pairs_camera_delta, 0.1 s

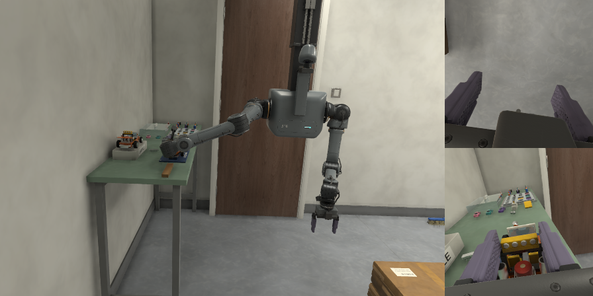R -260 -47 1614, -2 -25 97, 100 4 3, 51. L 508 411 1491, -5 97 25, -100 -6 3, 94. Base. Camera 1325, 5 -97 -25

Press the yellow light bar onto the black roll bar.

R: position x=+0 y=+0 z=-1 rotation rx=-0.4 ry=+0.0 rz=+0.1 grip=+9 | L: position x=+0 y=+0 z=+0 | base forward=+0 left=+0 turn_left=+0.0
